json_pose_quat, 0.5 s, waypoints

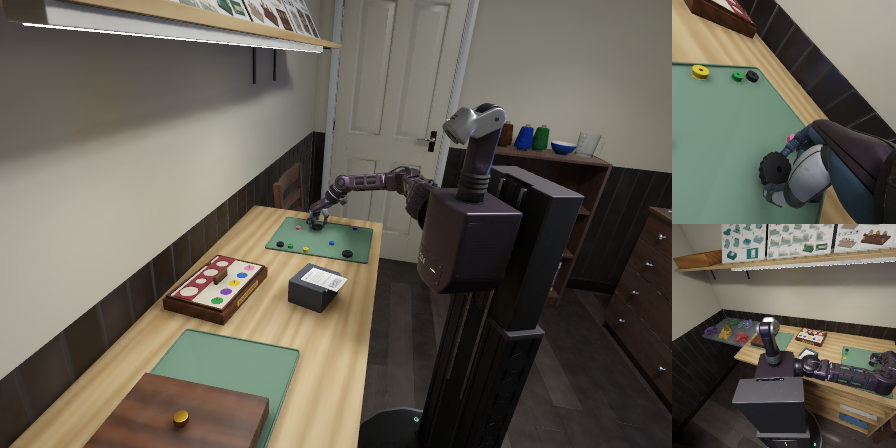R 277 -636 32, 0 0 -100, 99 -12 0, 25, tips 13 13 104, 13 65 105, 5 37 59, -8 34 53, -17 33 47. Base. Camera 566 743 669, -24 -88 -41, -97 22 8
{"arm": {"position": [0.277, -0.636, 0.032], "rotation": [0.001, 0.750, 0.662, 0.001], "gripper": 0.025, "thumb": [0.013, 0.013, 0.104], "index": [0.013, 0.065, 0.105], "middle": [0.005, 0.037, 0.059], "ring": [-0.008, 0.034, 0.053], "little": [-0.017, 0.033, 0.047]}, "base": [0.000, 0.000, 0.000]}

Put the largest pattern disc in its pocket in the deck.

{"arm": {"position": [0.336, -0.589, 0.095], "gripper": 0.010, "thumb": [0.013, 0.021, 0.103], "index": [0.014, 0.057, 0.104], "middle": [0.005, 0.037, 0.054], "ring": [-0.008, 0.034, 0.049], "little": [-0.018, 0.033, 0.045]}}
